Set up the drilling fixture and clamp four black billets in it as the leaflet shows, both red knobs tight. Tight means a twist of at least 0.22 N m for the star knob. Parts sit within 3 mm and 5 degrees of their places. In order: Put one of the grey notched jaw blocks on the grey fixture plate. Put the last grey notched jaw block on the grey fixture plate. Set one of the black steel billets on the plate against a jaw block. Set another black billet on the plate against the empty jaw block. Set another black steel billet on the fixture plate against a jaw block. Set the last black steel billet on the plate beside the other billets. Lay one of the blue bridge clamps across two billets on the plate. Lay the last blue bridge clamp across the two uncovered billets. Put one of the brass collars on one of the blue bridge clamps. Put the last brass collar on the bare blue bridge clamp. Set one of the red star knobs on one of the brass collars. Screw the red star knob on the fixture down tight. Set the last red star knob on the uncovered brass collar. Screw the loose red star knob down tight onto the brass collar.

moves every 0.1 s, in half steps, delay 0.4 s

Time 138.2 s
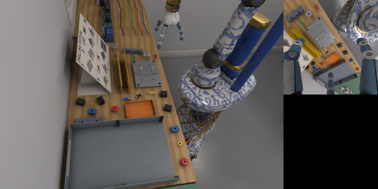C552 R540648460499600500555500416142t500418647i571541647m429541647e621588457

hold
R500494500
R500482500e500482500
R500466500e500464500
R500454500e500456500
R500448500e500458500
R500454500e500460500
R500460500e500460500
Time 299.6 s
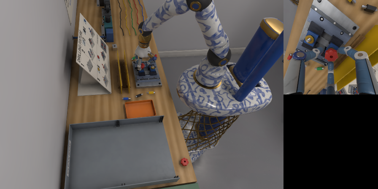C552 R513706467500600500409500459047t500469647i527515646m473516647e558583436

R500498500500414500500
R500498500500460500500
hold
R500500500
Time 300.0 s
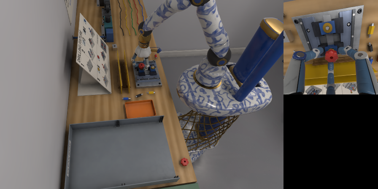C552 R514706467500600500472500404047t500469647i527515646m473516647e560581443

hold
Rt500506500i496498501m505497500
Rt500512500i491495501m510494500
Rt500512500i490495501m511494500
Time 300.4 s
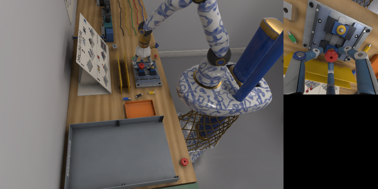C552 R513705467500600500500500400047t500469647i527515646m473516647e561581444

Rt500506500i494497500m505497500
Rt500504498i493497497m507496497
Rt500513493i483491490m518489490
R500502500500524500500t500514493i482490490m519489489
R500500500500570500500e490504479
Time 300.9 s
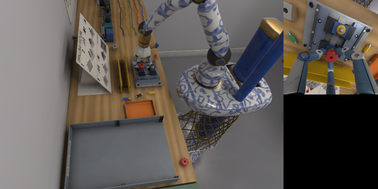C552 R513705467500600500500500400032t500478648i522512648m478513648e561581444

R500498500500602500500t500515493i480490490m521487489
R500498500500612500500t500518491i475488486m524485486
R500498500500614500500t500521489i472487483m526483483
R498498500500612500500t500523488i469486481m528481481
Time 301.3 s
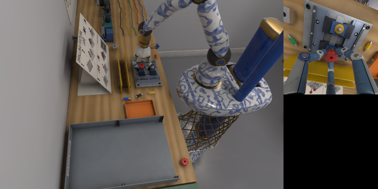C552 R514706467500600500475500403029t500480646i521511647m480513647e560581442

R498498500500612500500e488510463
R498498502502612500500
R498498502502612500500
R498498502500612500500
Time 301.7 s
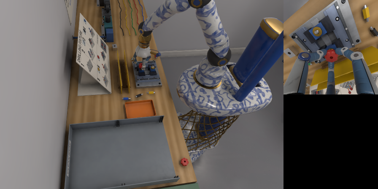C552 R514706467500600500411500455029t500480646i521510647m481513646e558583436

R498498502500614500500
R498498504502612500500e484518458
R498498504502612500500
R498498504502612500500
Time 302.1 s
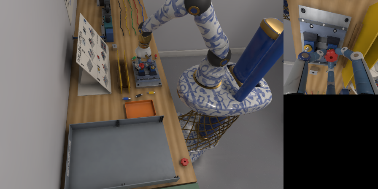C552 R514706467500600500408500538028t500480646i521510647m481512646e555585428

R498498504500612500500
R500498504500612500500i469488482e484530460
R500498504502612500500
R500498502502612500500
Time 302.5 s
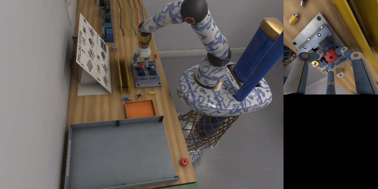C552 R514706467500600500469500595028t500479646i521510646m480512646e552590419

R500498504500614500500
R502498504500614498500e482536464
R502498502500612498500
R502498500500612500500
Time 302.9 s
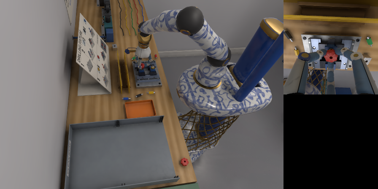C552 R513706467500600500551500586028t500479646i520511646m480512647e549596411

R502498500500612500500e487538468
R500498500500612498500
R500498500500612498500
R500498500500614500500e490536479
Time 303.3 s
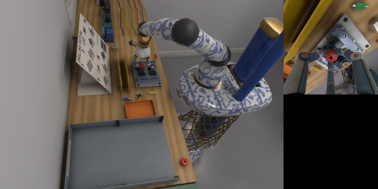C552 R513706467500600500599500517028t500479646i520511646m480512647e545603404

R500498498500588500500
R500498498500542500500i471486482m527481482
hold
hold
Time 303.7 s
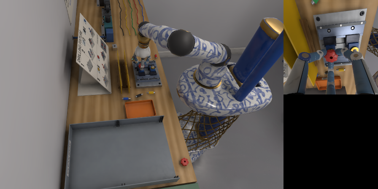C552 R513706468500600500577500436028t500480646i520511647m480512647e543612399

Rt500517492i477490488m521486488
Rt500506498i492496497m508495497
Rt500499500i501500500m499500500
Rt500499500i501501500m499500500
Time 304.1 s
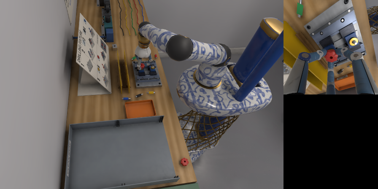C552 R513706468500600501564501423031t500478647i522511647m479512647e542613397

Rt500499500m498501500
Rt500499499i500501499
Rt500494499i503503499m496502499
Rt500491499i506505499m495503499
Rt500493500i505504500
Ri502502500
R500498500500492500500
R500498500500454500500
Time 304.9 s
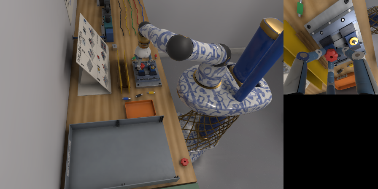C552 R513706467500600500564500423039t500473646i525513646m476514647e543613397

R500500500500412500500i499499500e507476513
R500500502500394500500
R500500500500392500500
R500498500500390500500
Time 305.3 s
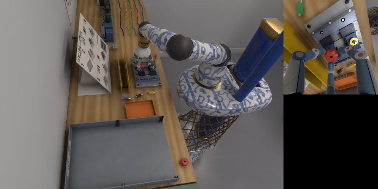C552 R513706467500600500570500428048t500468646i528516646m473516646e543612398

R502498500500392500500e512470523
R500500500500392500500
R500500500500392500500
R500498500500392500500
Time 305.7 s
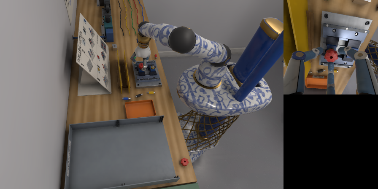C552 R513706467500600500599500489047t500468646i527516646m473516646e544606402

R500498500500392502500e515470530
R500500500500392502500
R500500500500392500500
R500498500500392500500
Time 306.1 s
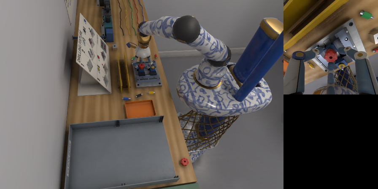C552 R513706467500600500568500574047t500468646i527515646m473516646e548597410

R500498500500390500500
R502500500500390500500
R500500502500392500500e511482533
R500500500500392500500
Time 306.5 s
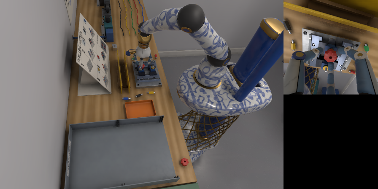C552 R513706467500600500492500600047t500468646i527515646m473516646e551591418

R500500500500392500500
R502498500500392500500
R500498500498392500500
R500500500500392500500e509492529
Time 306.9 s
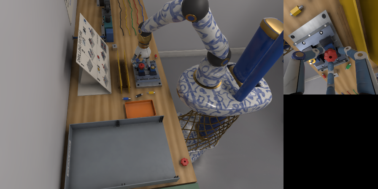C552 R513706467500600500420499560047t500468646i527515646m473516646e554586426

R500500500500392500500
R500500498500392498500
R500498502500392500500
R500498500500392500500
